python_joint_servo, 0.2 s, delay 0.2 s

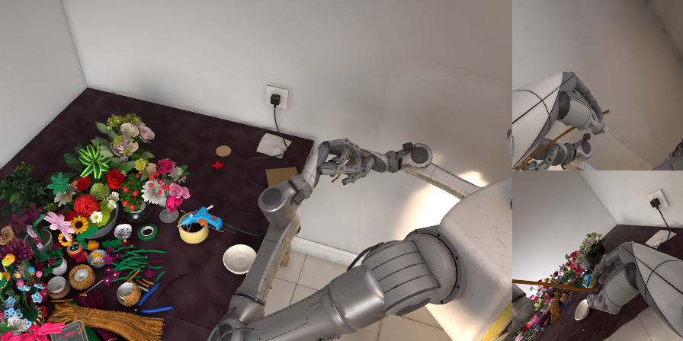R joints 18 27 -27 99 -89 38 -155, 533 27 216, -24 95 -21, 97 24 -2, 31, tips 15 27 134, 26 74 136, 6 74 135, -11 44 72. L joints 14 47 -32 123 -22 31 141, 418 72 405, -40 -92 1, -76 32 -57, 0, tips 19 -46 123, 19 -58 125, 7 -48 68, -11 -46 60. Torso joints 740. Camera -210 648 1176, 64 -30 -71, -42 -91 0
right.servo_j([0.311, 0.466, -0.478, 1.721, -1.556, 0.662, -2.704])
right.gripper.move(0.031)
right.move_thumb(0.015, 0.027, 0.134)
right.move_index(0.026, 0.074, 0.136)
right.move_middle(0.006, 0.074, 0.135)
right.move_ring(-0.011, 0.044, 0.072)
left.servo_j([0.248, 0.813, -0.556, 2.146, -0.386, 0.545, 2.456])
left.gripper.move(0.000)
left.move_thumb(0.019, -0.046, 0.123)
left.move_index(0.019, -0.058, 0.125)
left.move_middle(0.007, -0.048, 0.068)
left.move_ring(-0.011, -0.046, 0.060)
torso.move(0.740)

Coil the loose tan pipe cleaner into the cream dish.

right.servo_j([0.322, 0.451, -0.503, 1.725, -1.602, 0.643, -2.672])
right.gripper.move(0.024)
right.move_thumb(0.015, 0.031, 0.134)
right.move_index(0.026, 0.071, 0.135)
right.move_middle(0.006, 0.072, 0.135)
right.move_ring(-0.011, 0.043, 0.071)
left.move_thumb(0.020, -0.059, 0.117)
left.move_index(0.022, -0.046, 0.118)
left.move_ring(-0.011, -0.046, 0.061)
